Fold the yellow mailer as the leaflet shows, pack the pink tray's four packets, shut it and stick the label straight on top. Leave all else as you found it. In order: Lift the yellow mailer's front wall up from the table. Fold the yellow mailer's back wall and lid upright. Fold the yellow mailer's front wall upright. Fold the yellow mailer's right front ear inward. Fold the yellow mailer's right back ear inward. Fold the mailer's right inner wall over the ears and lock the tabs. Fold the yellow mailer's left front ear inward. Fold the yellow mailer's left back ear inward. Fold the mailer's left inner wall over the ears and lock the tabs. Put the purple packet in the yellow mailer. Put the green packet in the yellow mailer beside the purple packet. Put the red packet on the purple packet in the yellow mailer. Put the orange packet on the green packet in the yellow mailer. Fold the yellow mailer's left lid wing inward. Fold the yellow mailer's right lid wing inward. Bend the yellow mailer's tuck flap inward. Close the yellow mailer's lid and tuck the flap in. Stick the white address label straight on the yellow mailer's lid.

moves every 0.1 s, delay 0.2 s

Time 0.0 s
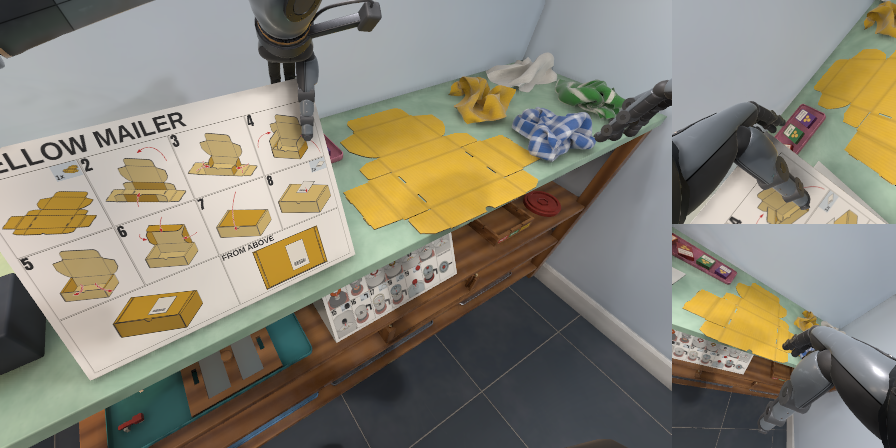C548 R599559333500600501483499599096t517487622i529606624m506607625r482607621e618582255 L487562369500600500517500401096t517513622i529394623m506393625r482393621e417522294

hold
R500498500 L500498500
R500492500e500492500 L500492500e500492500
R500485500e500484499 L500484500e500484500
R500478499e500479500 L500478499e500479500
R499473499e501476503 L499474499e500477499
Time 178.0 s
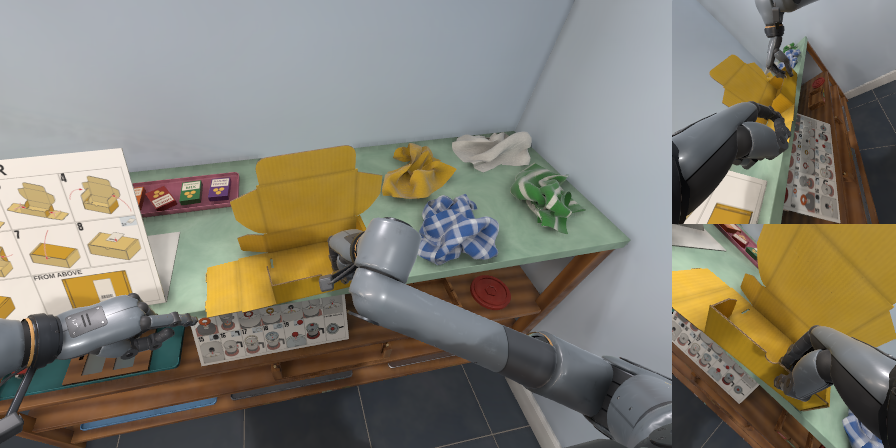C548 R504631339500600500466500594000t517539623i524553624m506552624r487550620e590609274 L425628307509597523422521442000t535423594i529391621m506460565r487462559e373532219

L507494542508489506500e493549506
L506493538505489506500e496554507
Re502497501 L504494529501490506500e501554506
L503494521497491505500e505554506
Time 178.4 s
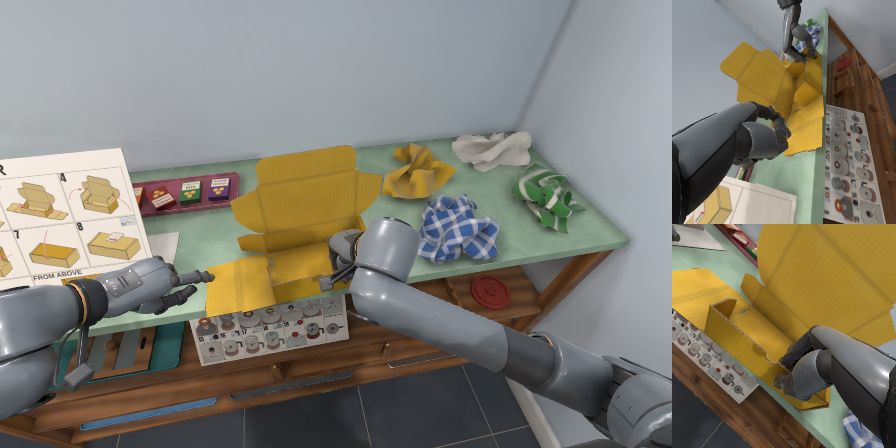C548 R504631339500600500466500594000t517539623i524553624m506552624r487550620e590609274 L429625325498593536428523434000t535423594i529391621m506460565r487462559e370548223

L503496511494492504500e510554505
L504499501490495503500e514555504
L504498494488498502500e518551504
L505499488487502501500e520546503
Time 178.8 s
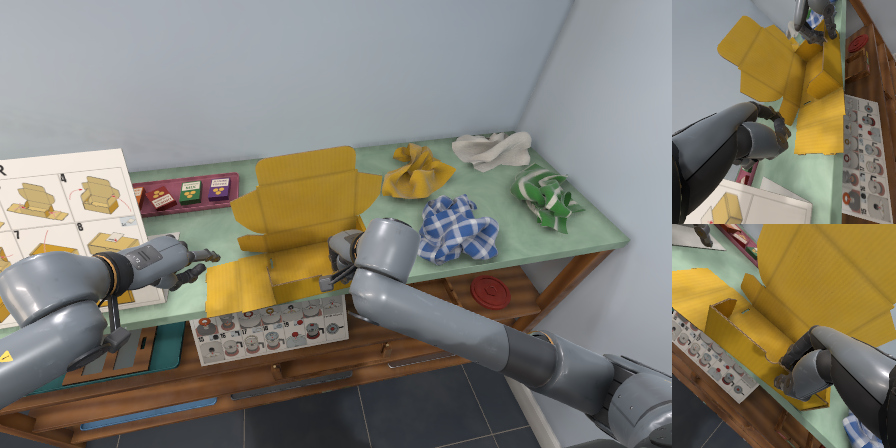C548 R504632339500600500465500594000t517539623i524553624m506552624r487550620e590609274 L430624333488595529436514425000t535423594i529391621m506460565r487462559e372571226

L506499483486505499500e521542503
L506498481487507498500e522537503
L505498480488508497500e521531502
L505498480490509497500e520526502
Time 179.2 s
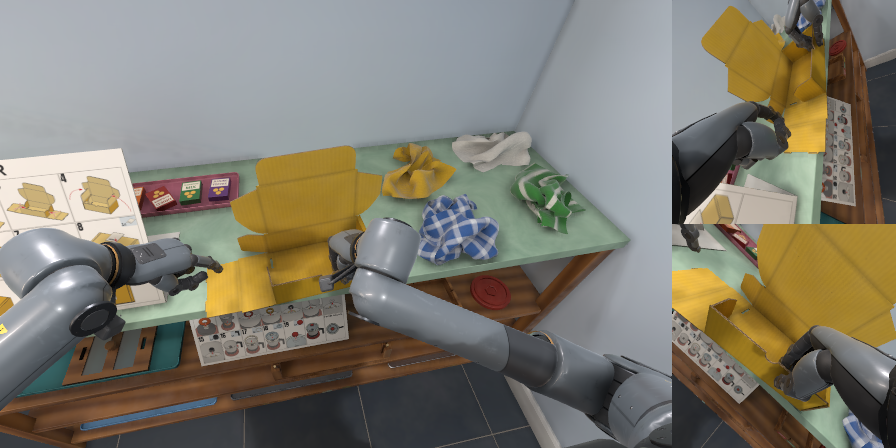C548 R504631339500600500466500594000t517539623i524553624m506552624r487550620e590609274 L432623325489599508431499427000t535423594i529391621m506460565r487462559e382594226

L504498483492508497500e517520502
L503498486494507498500e513515502
L502498491496505498500e509509502
L501499495e505505501
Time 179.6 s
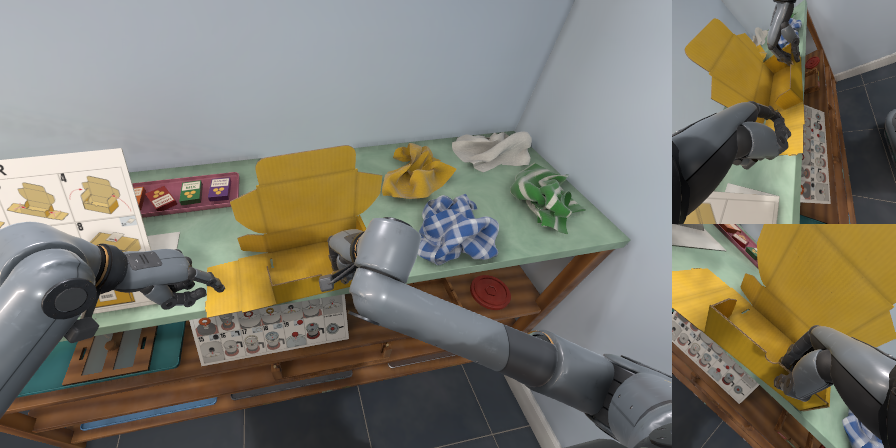C548 R504631339500600500466500594000t517539623i524553624m506552624r487550620e590609274 L434623317494600498423494436000t535423594i529391621m506460565r487462559e389604226

hold
hold
hold
Rt501513495i499492496m500495498r500498499
Rt500502500i500499500m500499500r500499500
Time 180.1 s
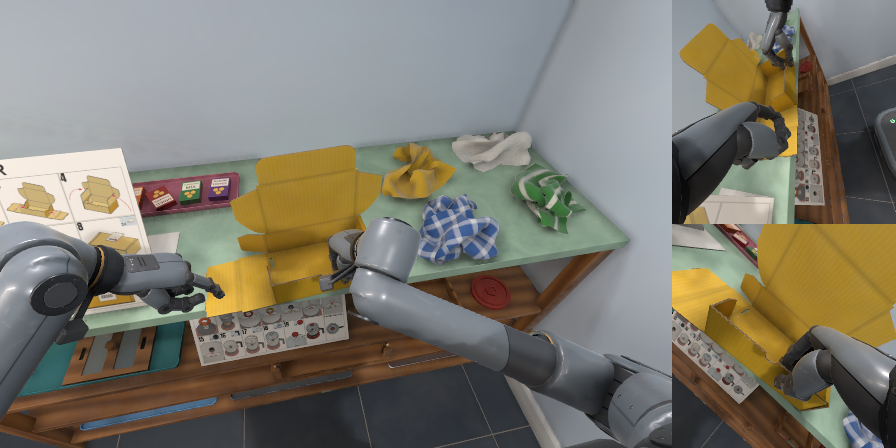C548 R504631339500600500466500594000t517539623i524553624m506552624r487550620e590609274 L434622316495600496422493438000t535423594i529391621m506460565r487462559e391605226

Rt500499500i500501500m500501500r500501500
Rt500499500i500502500m500502500r500502500
Rt500499500i500502500m500503500r500503500
Rt500498500i500503500m500503500r500503500
Rt500493500i501508500m500509500r499511500
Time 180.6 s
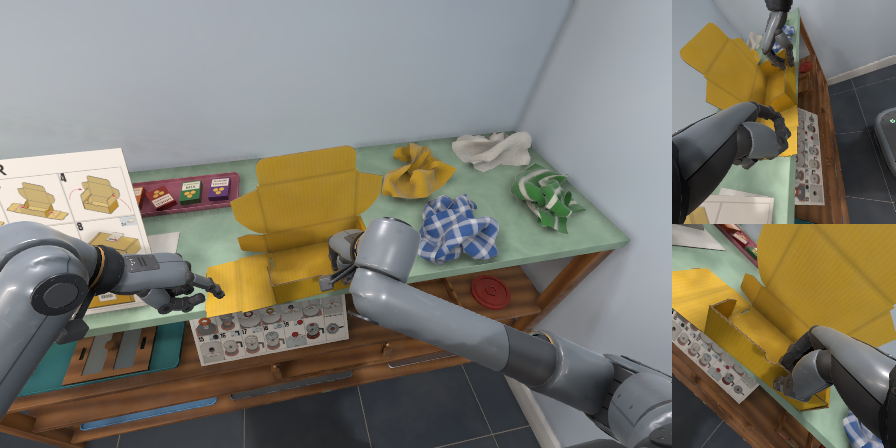C548 R504631339500600500466500594002t517536623i524555624m506554624r487552620e590609274 L434622316495600496422493438000t535423594i529391621m506460565r487462559e391605226

Rt500488500i501513500m500513500r499516500
Rt500484500i502517500m500513500r498519500
Rt500482500i502518500m500515500r498519501
Rt500483500i502517500m500516500r499513501
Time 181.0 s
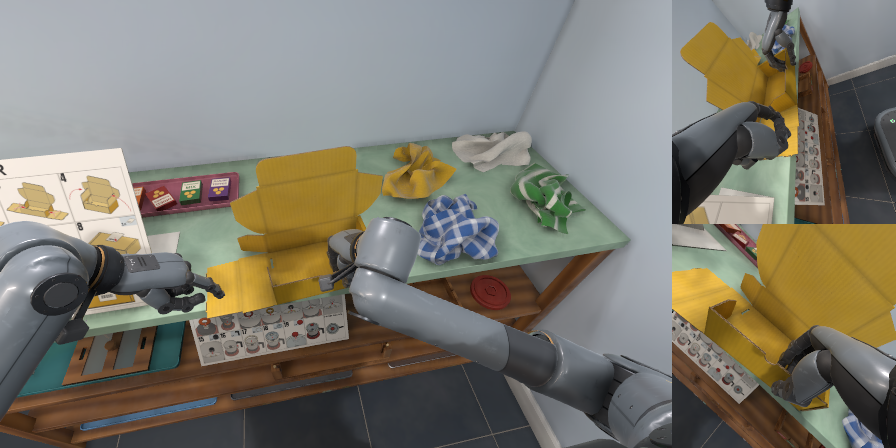C548 R504631339500600500466500594021t517527624i525565624m506564624r486565621e590609274 L434622316495600496422493438000t535423594i529391621m506460565r487462559e391605226

Rt500489500m500515500r499511500
hold
hold
hold
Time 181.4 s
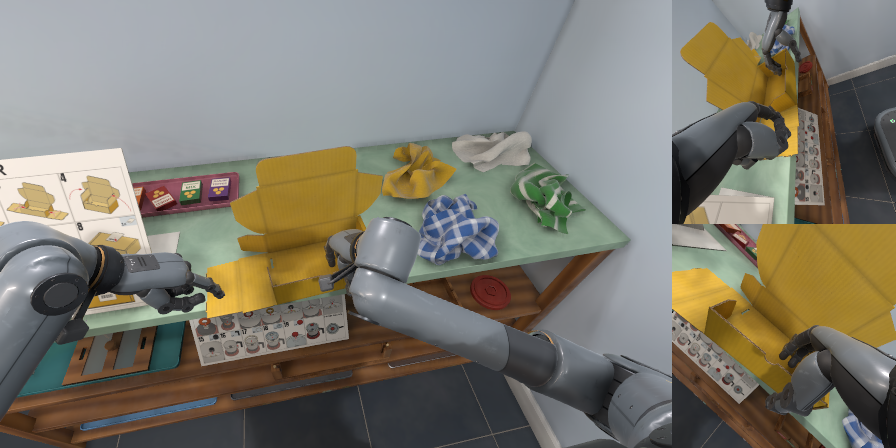C548 R504631339500600500466500594058t517509624i527584624m506583624r484583621e590609274 L434622316495600496422493438000t535423594i529391621m506460565r487462559e391605226

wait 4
R500500500500499500500
R500500501499498500500
R500500502498498500500
R499500502497497499500
R499500502497497499500
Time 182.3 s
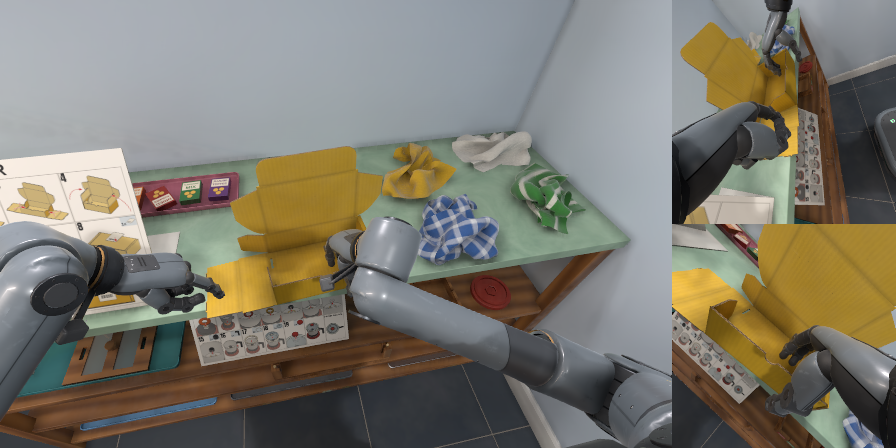C548 R504631339500600499464501593060t517508624i527585624m506585624r484585621e590608275 L434622316495600496422493438000t535423594i529391621m506460565r487462559e391605226

R499499503497497500500
R499499503497497500500
R499500503497497500500
R499500502497497500500
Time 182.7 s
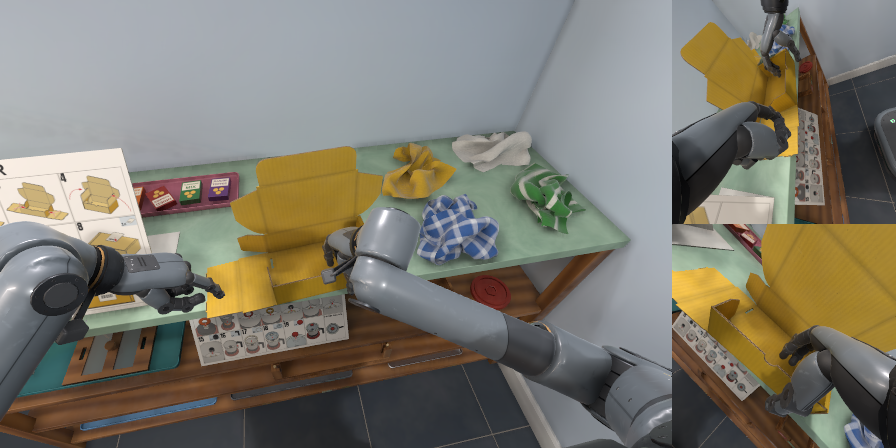C548 R504631340500600494460505591060t517508624i527585624m506585624r484585621e589607277 L434622316495600496422493438000t535423594i529391621m506460565r487462559e391605226

R499500502497497500500
R499500503497497500500
R499500503497497500500
R499499503497496500500
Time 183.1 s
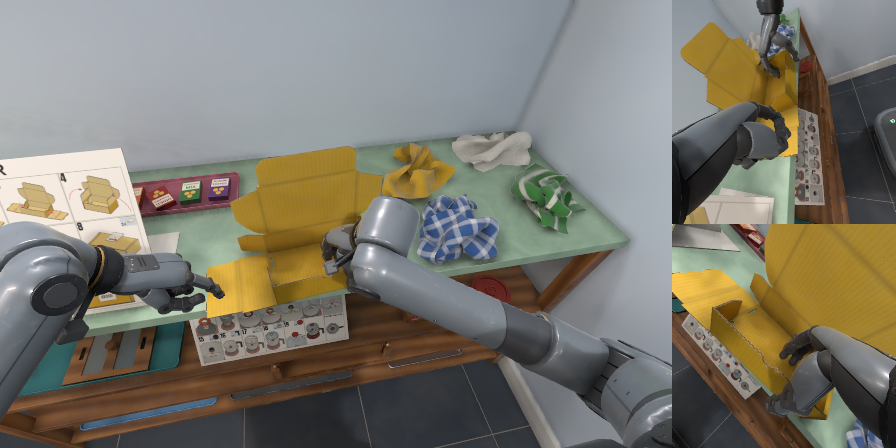C548 R503631341501600490456509589060t517508624i527585624m506585624r484585621e589607279 L434622316495600496422493438000t535423594i529391621m506460565r487462559e391605226

R500499502498497499500
R500500501
R500501500499499500500
R500503500
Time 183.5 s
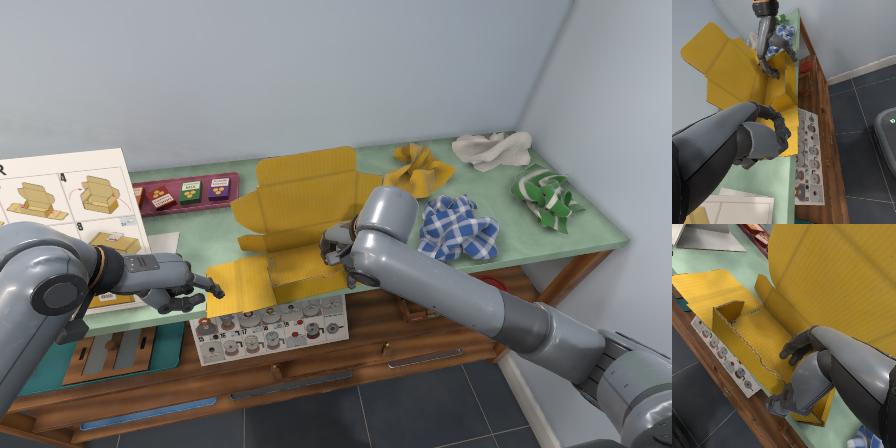C548 R503631342502599486452513587060t517508624i527585624m506585624r484585621e588606281 L434622316495600496422493438000t535423594i529391621m506460565r487462559e391605226

R500508500
R500515500
R500518500
R500516500
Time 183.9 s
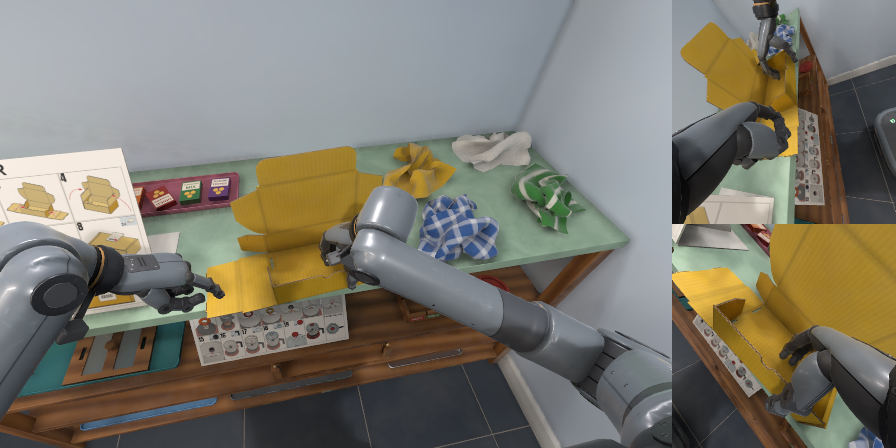C548 R503633342502599485451514586060t517508624i527585624m506585624r484585621e588606281 L434622316495600496422493438000t535423594i529391621m506460565r487462559e391605226

R500511499
Rm500501501
R501507498
Ri500500501m500502502 L500500501499500500500
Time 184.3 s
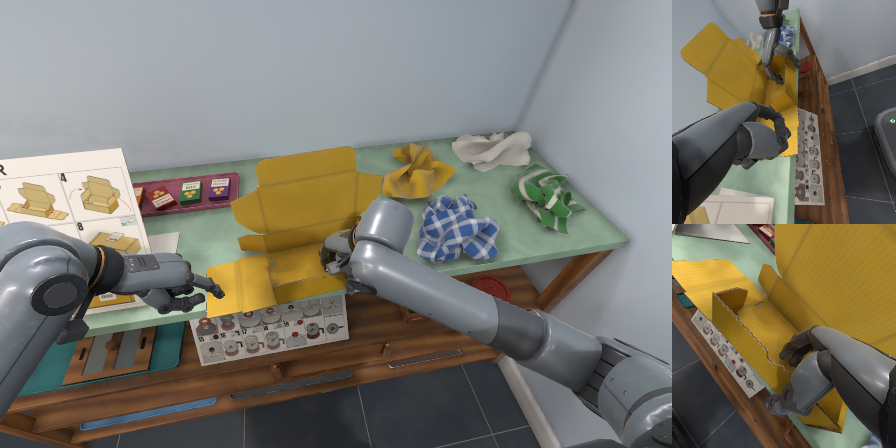C548 R503638343502599487451513586060t517508624i527585624m506584623r484585621e588607279 L434622316495600496422493438000t535423594i529391621m506460565r487462559e391605227

L500500501
Rm500503502
R501509499 L499503507501499501500
R501512499i500501500m500504502 L495508523504495502500
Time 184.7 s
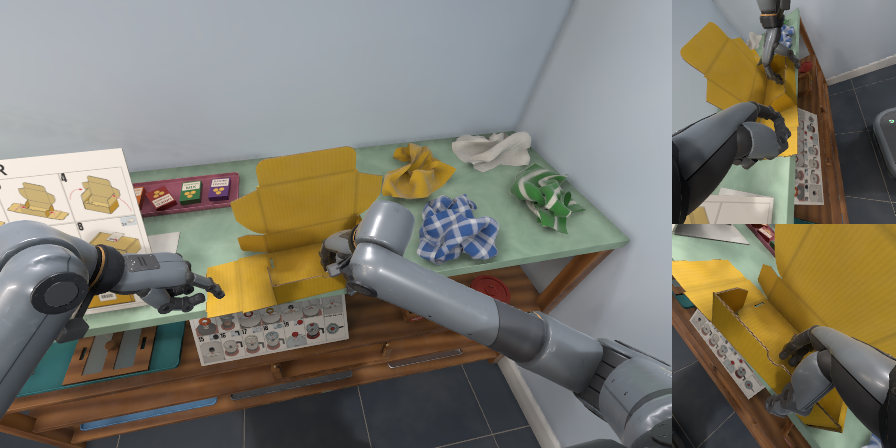C547 R503638343502599488451512587060t517508624i527584625m506584624r484585621e588607279 L434622316495600496422493438000t535423594i529391621m506460565r487462559e390605227

R501514499 L492513537507492503500
R501515498 L491515543508492504500
R501516498m500506502 L491516544508492504500
Ri500503500 L491516545508491504500
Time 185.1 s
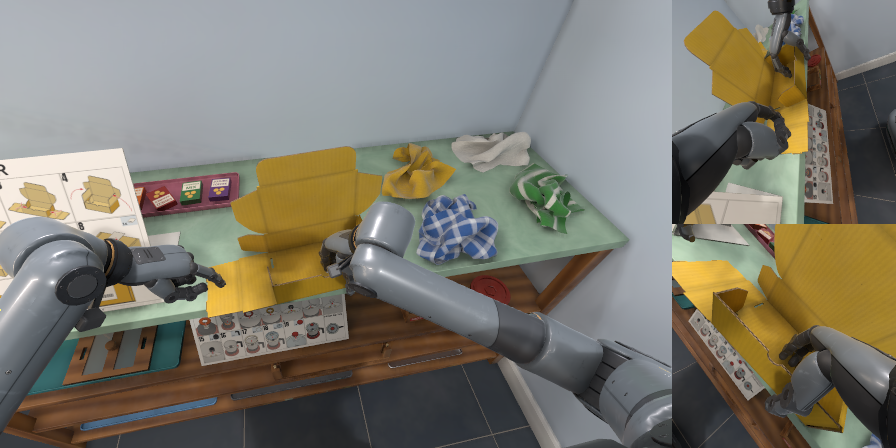C547 R502638344501599489451510587059t517508624i527584625m506583624r484585621e588607279 L432625325492600501426495433000t535423594i529391621m506460565r487462559e391606231

Rm500508503 L492514543507492503500
L495509538505495502500
Ri500504500m500509503 L497505534
L498502533
